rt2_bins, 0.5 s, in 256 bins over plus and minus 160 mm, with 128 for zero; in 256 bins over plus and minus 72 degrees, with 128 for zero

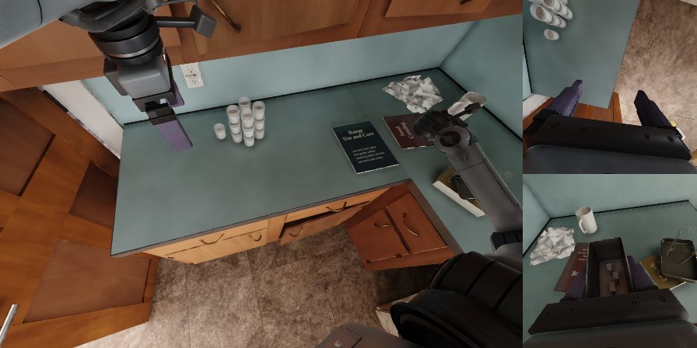R 248 -859 191, -15 -86 -49, -99 17 0, 59. L 504 -50 473, 2 -4 -100, -96 27 -3, 94. Base. Camera 215 -36 729, 41 -27 -87, -55 -84 0

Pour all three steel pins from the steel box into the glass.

0 64 84 132 128 128 91 122 128 128 128 128 128 128 0 128 128 128
